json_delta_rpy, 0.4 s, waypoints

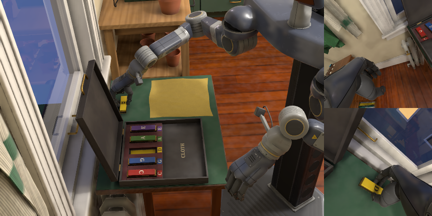R 459 -468 22, 0 0 -100, 86 -50 0, 23, tips 15 28 124, 24 65 126, 6 65 125, -10 40 65, -22 39 59. L 421 239 201, 0 0 -100, -98 17 0, 30, tips 15 -24 125, 21 -69 125, 4 -69 125, -13 -70 122, -27 -72 109. Base. Camera 908 746 1092, -35 -67 -66, -86 51 -6

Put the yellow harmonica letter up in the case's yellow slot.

{"right": {"position": {"x": 0.4, "y": 1.9, "z": 29.2}, "rotation": {"roll": 0.0, "pitch": 0.1, "yaw": 0.5}, "grip": 0.06, "thumb": {"thumb_x": 0.9, "thumb_y": 14.9, "thumb_z": -4.1}, "index": {"index_x": -0.9, "index_y": -7.5, "index_z": -2.0}, "middle": {"middle_x": -0.9, "middle_y": -7.1, "middle_z": -2.0}, "ring": {"ring_x": 0.0, "ring_y": -0.1, "ring_z": -4.1}, "little": {"little_x": 1.3, "little_y": 0.5, "little_z": -4.2}}, "left": {"thumb": {"thumb_x": -0.2, "thumb_y": 0.0, "thumb_z": -0.1}, "middle": {"middle_x": 0.1, "middle_y": 0.7, "middle_z": 0.0}, "little": {"little_x": -0.1, "little_y": -0.1, "little_z": 0.0}}, "base": {"forward": -0.2, "left": -0.1, "turn_left": 0.0}}
